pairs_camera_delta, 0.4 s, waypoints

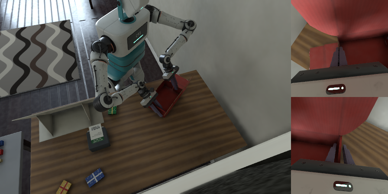R 116 114 1111, 63 73 27, -59 68 -44, 27. L 239 -70 1212, 42 72 55, -60 67 -43, 2. Base. Camera 1042, 3 -52 -85

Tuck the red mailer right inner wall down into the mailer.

R: position x=+0 y=+3 z=+5 rotation rx=+1.6 ry=-2.2 rz=+1.0 grip=-1 | L: position x=+1 y=+4 z=+8 rotation rx=+1.3 ry=+0.2 rz=+0.2 grip=-2 | base forward=+0 left=+0 turn_left=+0.0
